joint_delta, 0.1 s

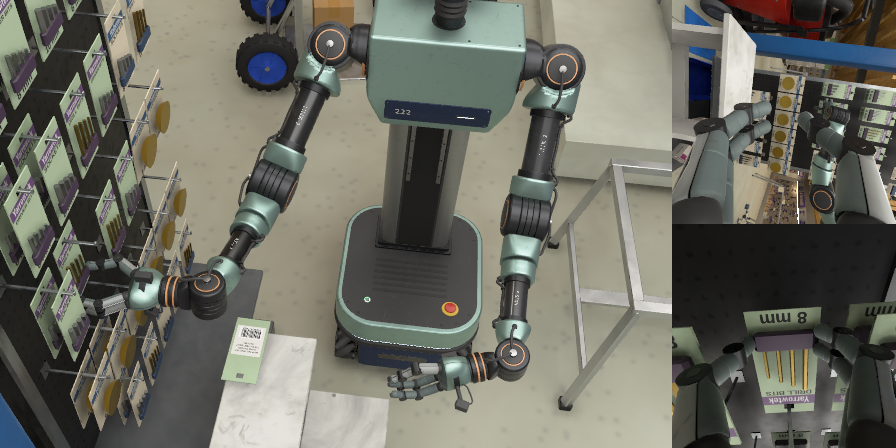R joints 44 18 53 -76 -78 -7, 621 -635 560, 2 -100 1, 100 2 1, 62, tips 0 -40 145, 12 39 147, -12 40 146. L joints 36 -4 42 -98 69 -96, 649 -30 369, 28 -95 -14, 10 -12 99, 28, tips 0 23 145, 12 -21 147, -12 -22 146. Torso joints 507. Camera 1422 -76 1741, -65 -7 -76, -13 99 2

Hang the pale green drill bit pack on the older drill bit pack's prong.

R499501500501501501499t500499500i500501500m500501500 Lt500500500i500499500m500500500
